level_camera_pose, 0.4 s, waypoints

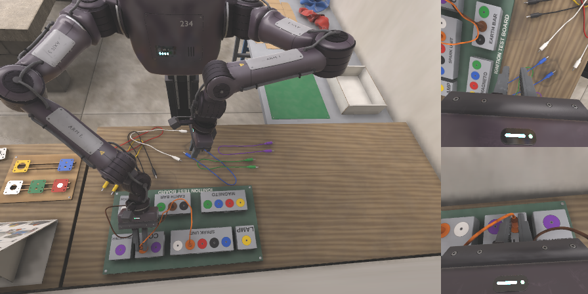R -179 790 82, 7 64 -77, -100 0 -8, 12. L -31 661 358, -21 97 -15, -24 10 97, 18. Base. Camera 1722, 8 87 49, 100 -9 0
R455697270507564423400500492012 L492665339479597485476510597018 B500500500

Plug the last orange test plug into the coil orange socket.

R455698271507564424400500492000 L492675372500600500495500600018
